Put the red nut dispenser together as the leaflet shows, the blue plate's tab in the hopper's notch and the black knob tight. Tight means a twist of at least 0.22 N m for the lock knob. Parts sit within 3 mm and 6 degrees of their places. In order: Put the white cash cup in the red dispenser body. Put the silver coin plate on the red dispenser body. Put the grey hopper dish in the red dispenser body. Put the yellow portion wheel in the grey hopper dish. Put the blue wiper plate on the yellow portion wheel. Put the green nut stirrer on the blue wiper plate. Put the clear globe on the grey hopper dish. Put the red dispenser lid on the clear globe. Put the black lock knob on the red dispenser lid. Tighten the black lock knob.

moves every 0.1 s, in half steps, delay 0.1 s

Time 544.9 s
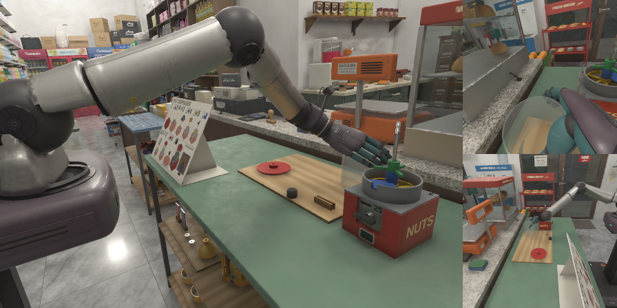C518 R591566437561570537552500415096t515469611i521613619m504611623r488609620l472605602e502488376

Rt500509504m500494501
Rt500509503i500487505m500490503r500495501l500497502
Rt500508502i500486505m500489503
Rt500508503i499485505m500489503
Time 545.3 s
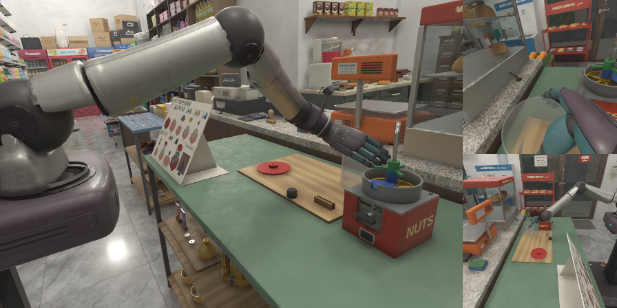C518 R591566437561570537552500415096t515479618i521611621m504609623r488607621l472604602e502488376

hold
R498494499t499507503r500497501
R498482499
R498464499e499486489
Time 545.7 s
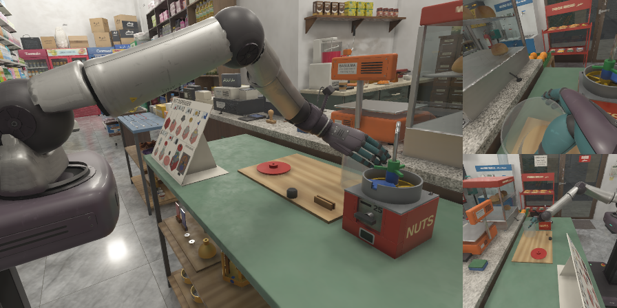C518 R591566437561570537552499415096t516479618i521611622m504608625r488605621l472602604e502488376

R500444497t498507502e497476485
R498436496500500500500
R498438496
R498452499
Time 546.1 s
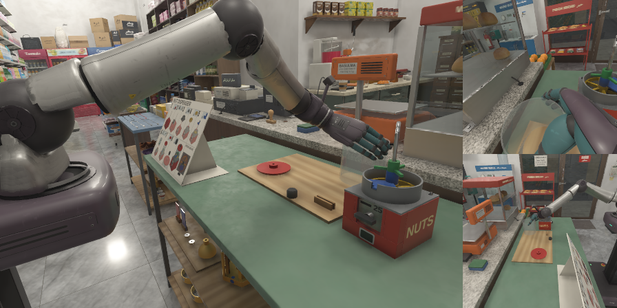C518 R591558437561570537552500415096t516478618i521610622m504607625r487605622l472602604e501485374

hold
hold
hold
Rt498507502i500487504r500496501
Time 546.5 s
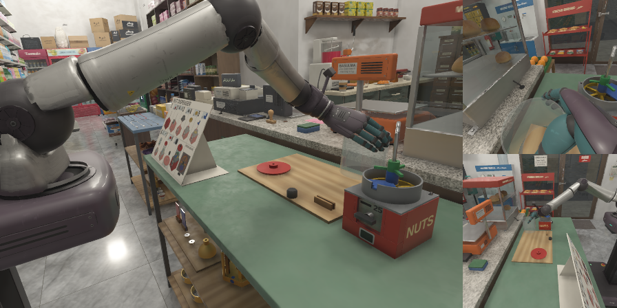C518 R591553437561570537552500415096t515478618i521610622m504607625r487605622l472602604e501482373

hold
R497492495
R494474485500502500500
R493450471501504498500
R490420455501508498500
R488396443501510498500
